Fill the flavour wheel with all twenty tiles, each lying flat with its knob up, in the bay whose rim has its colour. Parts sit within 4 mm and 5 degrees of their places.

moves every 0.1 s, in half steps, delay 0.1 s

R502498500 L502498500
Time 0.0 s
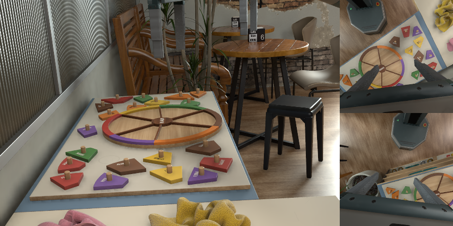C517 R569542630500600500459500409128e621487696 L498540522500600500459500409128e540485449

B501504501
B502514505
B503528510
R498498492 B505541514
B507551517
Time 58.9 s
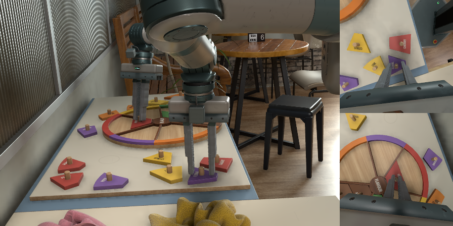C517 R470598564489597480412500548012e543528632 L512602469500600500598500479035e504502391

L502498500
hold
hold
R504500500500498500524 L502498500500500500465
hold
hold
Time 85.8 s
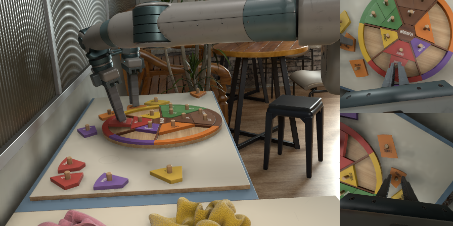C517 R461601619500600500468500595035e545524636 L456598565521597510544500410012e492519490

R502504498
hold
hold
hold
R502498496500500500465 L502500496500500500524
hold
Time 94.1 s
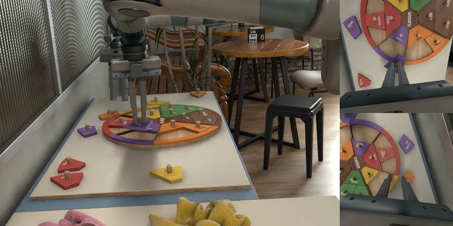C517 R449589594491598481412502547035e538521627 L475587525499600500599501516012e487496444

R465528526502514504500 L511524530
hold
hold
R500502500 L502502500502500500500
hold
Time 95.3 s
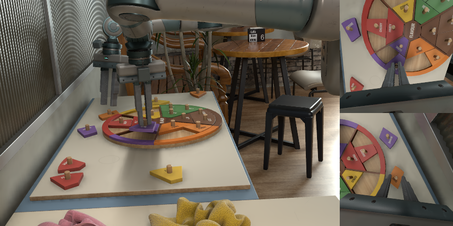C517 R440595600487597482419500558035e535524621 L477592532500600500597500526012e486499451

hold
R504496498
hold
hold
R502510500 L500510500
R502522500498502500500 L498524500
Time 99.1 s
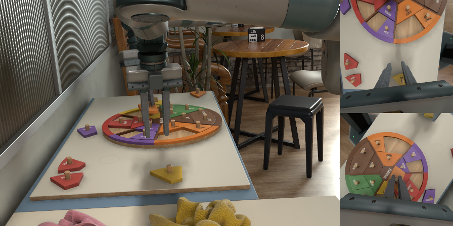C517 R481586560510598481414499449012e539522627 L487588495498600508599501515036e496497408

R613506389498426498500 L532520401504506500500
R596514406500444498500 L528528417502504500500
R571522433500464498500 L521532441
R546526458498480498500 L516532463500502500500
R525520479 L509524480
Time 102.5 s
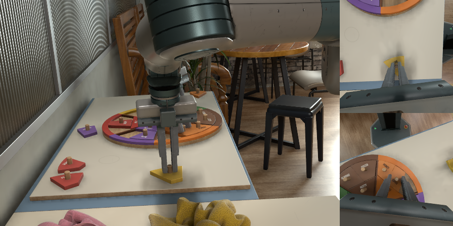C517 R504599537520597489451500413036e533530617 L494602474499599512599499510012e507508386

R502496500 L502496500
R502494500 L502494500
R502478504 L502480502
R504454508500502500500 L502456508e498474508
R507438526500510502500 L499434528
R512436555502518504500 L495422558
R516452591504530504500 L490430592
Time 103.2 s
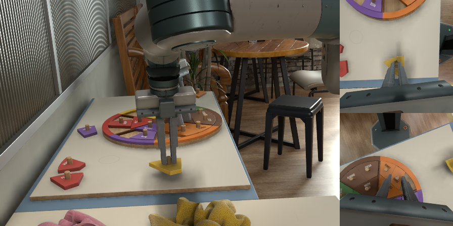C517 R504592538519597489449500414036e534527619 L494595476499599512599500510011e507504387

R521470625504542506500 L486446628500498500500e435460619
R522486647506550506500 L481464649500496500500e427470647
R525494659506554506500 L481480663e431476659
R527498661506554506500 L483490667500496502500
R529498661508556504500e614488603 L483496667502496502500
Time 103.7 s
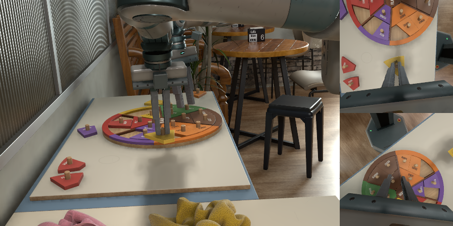C517 R508588564511599487426500433036e548522639 L490587502499599511599499512011e495497409

R529498663508556504500e620488595 L483496667502496502500
R527498663510556504500e616484583 L481496667502496502500
R527498663510556504500 L481498665
R527498661510556502500 L481500665502496502500
R525498663510556502500 L479498665502496502500
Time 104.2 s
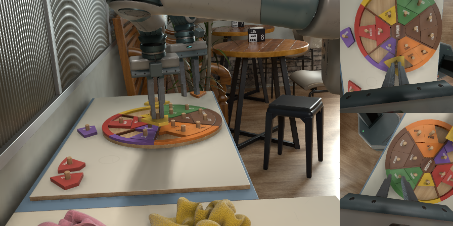C517 R513588596504599489406500465036e571520658 L486586535499599511599500515011e487496442

R525498661510556500500 L479498665502496502500
R527498661510556500500 L481498665502496502500
R527498661510556500500 L479498665502496502500
R527500663510554500500e579488525 L479498663
R527508661510550498500 L479498663502496502500
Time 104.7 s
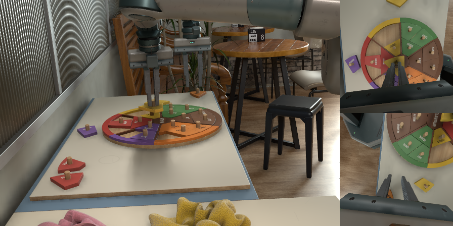C517 R517588628500600495400500503036e592519668 L482586568499599511598499517011e488501474

R525516651510542498500 L479502653
R524526633508534498500 L482510633
R520530603506524500500 L485518603
R513532569504514500500 L491526568
R508526538 L492524536
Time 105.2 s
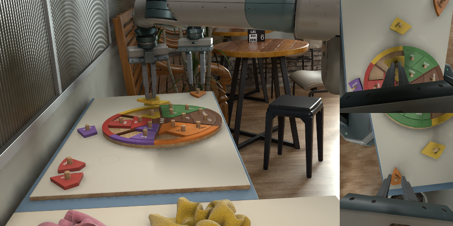C517 R521592656500600499404500528036e605519671 L478588595499599511598499519011e499508504

hold
hold
hold
L502498498
hold
hold
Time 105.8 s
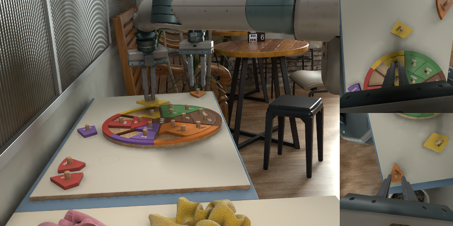C517 R522595659500600500405500530036e606520671 L477591599498599512598500519011e502511509

hold
hold
R500496494 L500496494
L500496492
hold
L502498494
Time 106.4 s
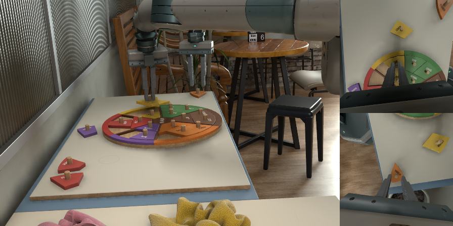C517 R522595659500600500405500530036e606520671 L477591598498599511598500519011e502511509

L502498496
hold
R500498498
hold
R500504496 L500508498
R500516494500502500500 L498520498502498500500
R500524494 L498530498
R500526494 L500532498
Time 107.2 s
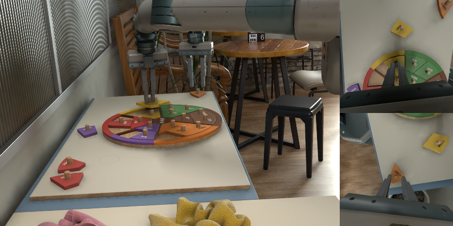C517 R522597658500600500405500530036e606520671 L477593598498599512598500519011e502512509

R500522496 L502528498
R502520496 L502522498
R502514498 L502514498
R502510498 L502510498
hold
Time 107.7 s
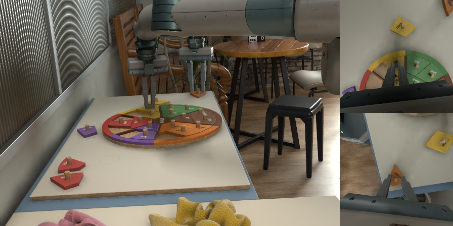C517 R522601658500600500405500531036e605522671 L477598598498599512598500520011e502516509

hold
hold
R500498498502500500464 L502500498500500500524
hold
hold
hold
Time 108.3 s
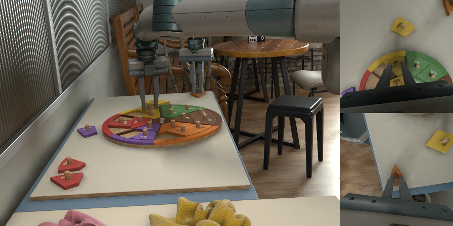C517 R522602658500600500405500531012e605522671 L477599599498599512598500520036e502516510

hold
R502496498 L502494496
R502492498 L500490496
R500474494500498500500 L500472494
R499450488 L499450488500502500500
R494430464500490500500 L489436470500512500500
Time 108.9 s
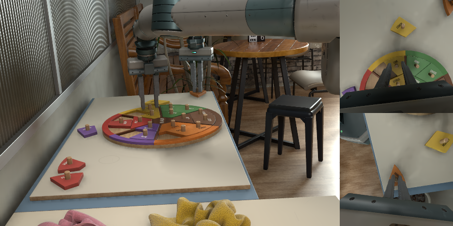C517 R522601658500600500405500530012e605522671 L477597598498599512598500520035e502516509

R487422433500480500500 L478436445500524500500e474456453
R479430393500466500500 L464454414498540500500e463468430
R470446363500456498500 L453472388496554500500
R467466340500450498500e413490476 L446488369494562500500
R463482332500446500500e399496468 L442494361494566500500
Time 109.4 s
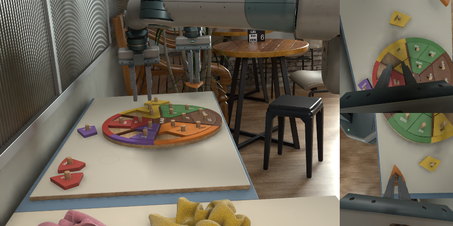C517 R518588641500600501401500512012e600518670 L471588585500599511600500497035e496508498

R465492328498444500500e390498459 L440496359494568500500
R466498326498444500500e386502453 L442498359494568500500
R466498326498444500500 L442500357494568502500
R464498326500444500500 L440498359496568502500
R464498324500444500500 L440498357496568504500
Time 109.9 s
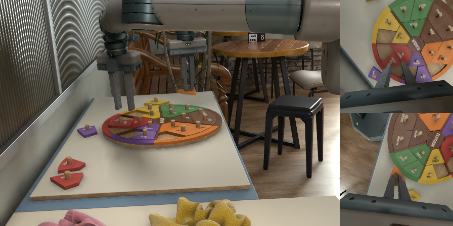C517 R510587608500600501403500475012e579518662 L459588558503600507588500453035e488508476

R464498324500444500500 L440498357496568504500
R464498324498444500500 L440498357496568504500
R464498326498446500500e378500395 L440498357496568504500
R464498326498446500500 L440498359496568504500
R464498326498444500500 L440498359496568504500
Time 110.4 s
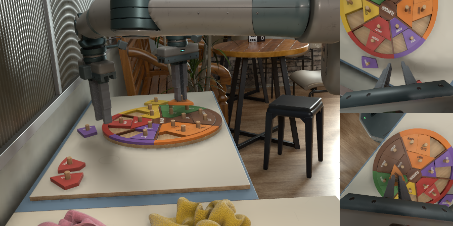C517 R503587574501600501420501440012e554519645 L447588530503600503558501418035e485508455

R464498326500446500500 L440504359496564504500
R466500326500450500500 L440510359498560504500e506508418
R469506340500458502500 L446520371498550504500
R472514361498468502500 L453528388498540504500
R480522397498478502500 L468532417498528502500
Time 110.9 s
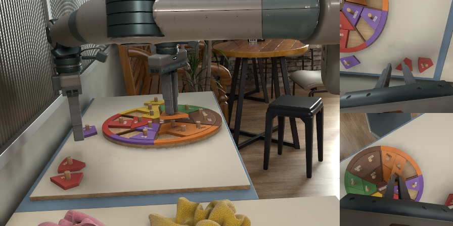C517 R496587540501600501444502417012e533519619 L435590503501600501520501402035e486509437

R487528433 L478534445498516502500
R493524466 L489526472
hold
hold
hold
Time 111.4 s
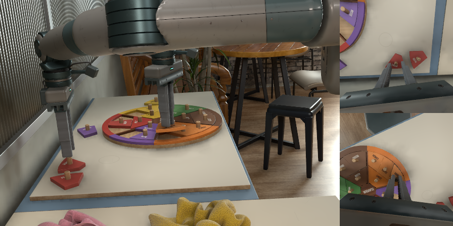C517 R493592529500600501451501413012e527522607 L431595494500600500511500401035e487513431

hold
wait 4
R504498504 L504496506
hold
R504498504
hold
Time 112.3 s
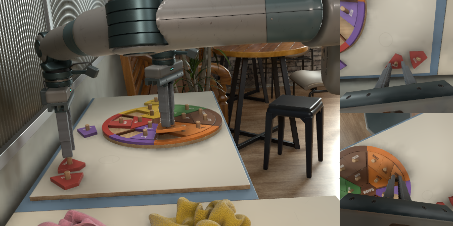C517 R493592529500600500450501413012e527522607 L431596494500600500511500401035e487513431

hold
R502510502 L502508500
R502520500498498500500 L500518502500502500500
R502530500 L500526502
R500530500 L500526502
R502524502 L502522500
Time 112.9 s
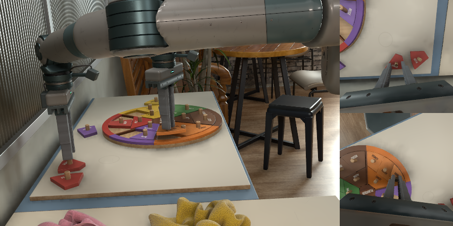C517 R493595529501600500451500413012e528524607 L431598494500600500510500401035e487514432

R502520502 L502518500
R504514502 L502512500
R502510500 L502508502
hold
hold
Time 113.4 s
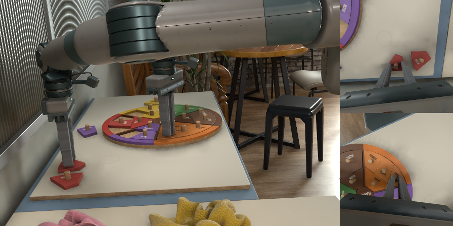C517 R493599529501600500451500413012e528526607 L430602494500600500510500401035e487516432

hold
R502500500500500500524 L502498500500500500465
hold
hold
hold
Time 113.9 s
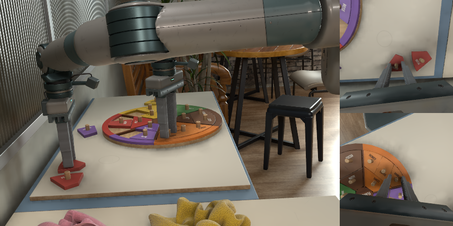C517 R493599529500600500451500413036e528526607 L430602494500600500510500400035e487517432

hold
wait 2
R502496502 L504496502
R504488504 L504490502
R504466508 L504468504
R501444516 L506442508500498502500
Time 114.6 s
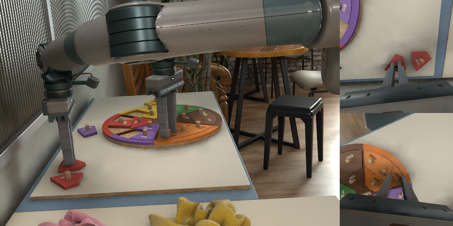C517 R493599530501600500451500413036e528526607 L430602494500600500510500401012e487516432

R498436540 L513426525500494502500
R495440570 L522422543500490500500
R489458608 L531434563500486500500
R484476637 L536450582500484498500
R481490657 L540470592498482500500
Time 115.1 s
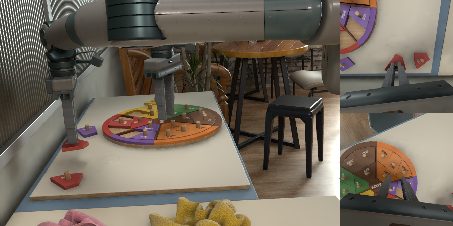C517 R492588541500600500451500413036e531520614 L433589501500600500515501401012e487510434

R481496663 L542484596500480500500e493486574
R483498665 L544492596500480500500e495494574
R483498663 L544496596500478500500e499496572
R483498663 L546498596500480500500
R481496663 L544498596500480500500
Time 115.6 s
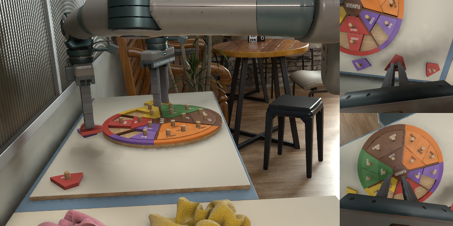C517 R487588573501600499451500413036e544519634 L441587520500600500529500404012e485507446

R481488663 L544498596502480500500
R481480663 L544498594502478500500
R481472663502500502500 L544500594502480500500
R481468661e546478540 L544500592500482500500
R483468655 L538508584500486500500
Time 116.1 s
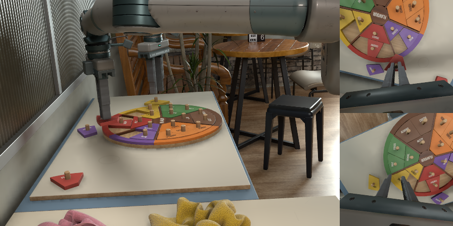C517 R483585605500600499451500413036e556518647 L449587539500600500542500409012e486507461

R484470643 L533516572500490500500
R487474620 L524524549
R490480590 L515526531502496502500
R496488554 L509520512
R499492526 L506512504
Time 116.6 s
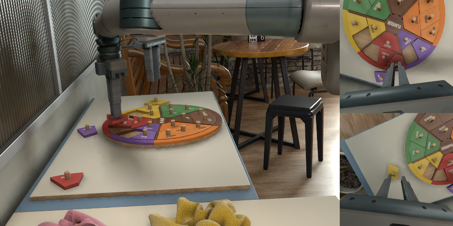C517 R480581631500600499451499413036e562514652 L454591551500600500547500412012e487510473

hold
hold
hold
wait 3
R500496496 L500498496
R500496494 L500498494
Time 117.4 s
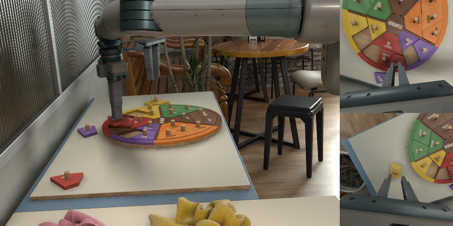C517 R480580633500600500451500413036e563514653 L455592552500600500548500412012e487511473

hold
R500498494
hold
hold
hold
L500506496486500507500
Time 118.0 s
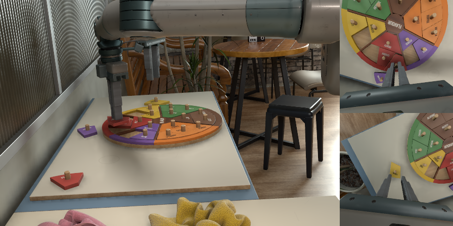C517 R479580632500600500451500413036e563514653 L455592551500600500548500412012e487511473

L500516496473500515500
L502522498473500515500
L502520498
L502514498
L502508500
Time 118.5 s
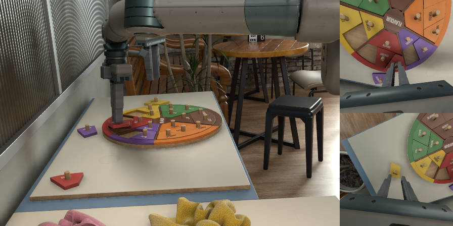C517 R480580633500600500451500413036e563514653 L455595551493599488548493413012e489510481

L502508500506500496500
L502508500512500493500
L502512496519500489500
L500514496523500487500
L500516494517500489500
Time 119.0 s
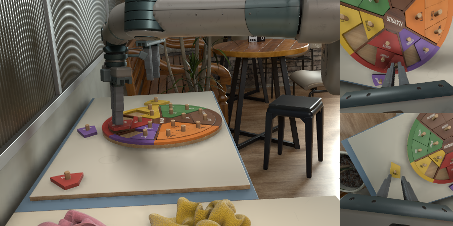C517 R480580632500600500451500413036e563514652 L455597552496600492548495412012e489512479

L500510496
R502496498
hold
hold
hold
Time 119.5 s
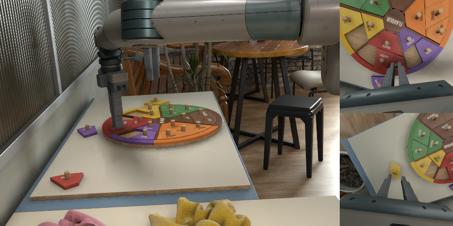C517 R480580632500600500451500413036e563514653 L455599551501600499548499412012e487515474

L502498496500500500524
hold
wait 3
L500496498
L500490500
L496466500498502502500
